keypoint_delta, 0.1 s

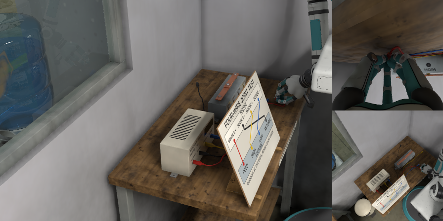R 451 1040 1822, -52 71 47, -79 -62 5, 1, tips 0 -12 146, 15 1 147, 4 5 143, -6 6 145, -8 -4 144. Base. Camera 1069, -2 51 86, 100 5 0

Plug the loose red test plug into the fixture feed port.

R494499498518499515525505518t500502499i492496497m500501501r502499499l501502500
